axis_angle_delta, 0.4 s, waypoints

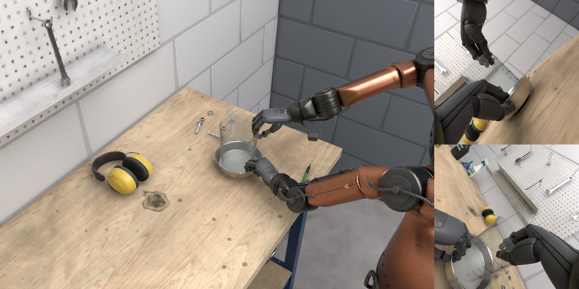R 373 -526 1034, 44 -17 -88, 88 -13 46, 0, tips 13 34 105, 17 49 105, 4 45 106, -10 49 102. L 387 -481 929, 28 -61 -74, -33 67 -67, 0, tips 13 -39 103, 17 -51 105, 3 -51 104, -11 -55 102. Camera 680 455 1888, -14 -74 -66, -98 18 0

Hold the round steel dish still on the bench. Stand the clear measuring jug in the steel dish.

right position: 0.0 0.0 -0.3; rotation: 0.64 0.25 -0.73 0.1; gripper: 2.8; thumb: 0.0 -1.6 -0.1; index: 0.0 1.6 -0.1; middle: 0.0 1.4 -0.1; ring: -0.1 1.1 0.0
left position: 0.0 0.0 0.0; thumb: 0.1 -0.4 -0.2; index: 0.0 0.6 -0.2; middle: 0.0 0.1 0.0; ring: 0.0 0.0 0.0
